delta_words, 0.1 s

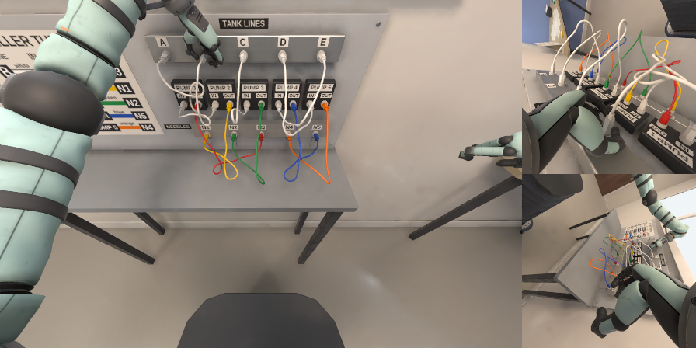R 403 232 223, 12 88 46, -97 -1 26, 26, tips 13 13 91, 13 66 91, 5 37 62. L -147 161 510, -30 83 47, -92 -38 7, 13, tips 16 -21 91, 15 -57 92, 5 -37 57. Base. Head 0 43. Camera 1364, 0 77 64, 100 0 0

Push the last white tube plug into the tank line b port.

R right 0t500499501m500500500 L right 1 up 7 near 8 close 1t499499500i500499499m500500505 B500500500
